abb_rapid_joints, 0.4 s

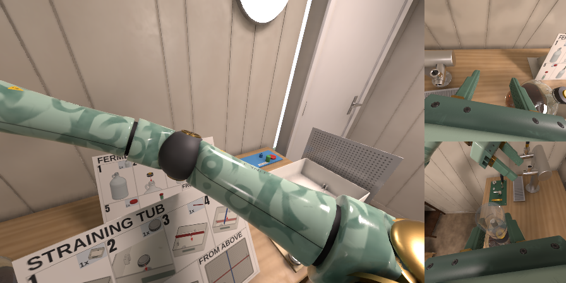R joints 107 -12 -61 62 -108 80 -40, 509 247 371, 0 78 -62, 100 0 -1, 37. L joints 121 78 -87 93 -93 74 -37, 593 418 340, 65 -39 -65, -51 -86 0, 60. Torso joints 223. Base. Head -38 28. Camera 190 -56 525, 70 -54 -47, -62 -79 0
T_ROB_R: MoveAbsJ [107.2,-11.7,-60.6,61.8,-108.2,80.0,-39.7], vmax, fine, tool0;
T_ROB_R: g_MoveTo 36.9;
T_ROB_L: MoveAbsJ [121.5,78.3,-86.7,92.6,-92.6,74.0,-36.9], vmax, fine, tool0;
T_ROB_L: g_MoveTo 59.5;
Set_torso [223.2];
Set_base [0.0,0.0,0.0];
Set_head [-38.0,27.9];

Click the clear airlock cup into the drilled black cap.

T_ROB_R: MoveAbsJ [106.9,-11.5,-60.7,62.2,-108.4,79.9,-39.6], vmax, fine, tool0;
T_ROB_R: g_MoveTo 26.2;
